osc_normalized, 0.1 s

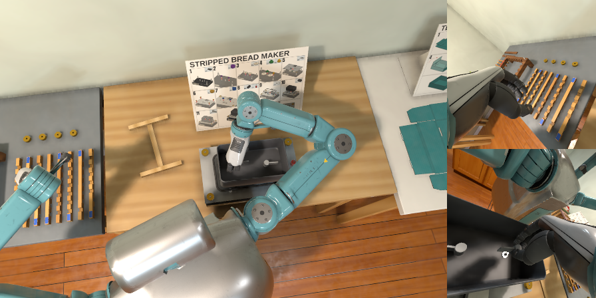R 282 -285 193, 0 1 -100, -58 81 1, 8, tips 15 34 124, 24 57 126, 6 57 125. L 502 241 260, 0 0 -100, -74 -67 0, 26, tips 15 -26 124, 25 -67 125, 6 -67 125. Base. Camera 54 -100 1195, 27 -16 -95, -52 -85 0

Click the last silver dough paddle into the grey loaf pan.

[0.000, -0.001, -0.028, 0.000, 0.000, 0.000, 1.00, 0.000, 0.000, 0.000, 0.000, 0.000, 0.000, 0.000, 0.000, 0.000, 0.000, 0.000, 0.000, 0.000, 0.000, 0.000, 0.46, 0.000, 0.000, 0.000, 0.000, 0.000, 0.000, 0.000, 0.000, 0.000, 0.000, 0.000, 0.000]
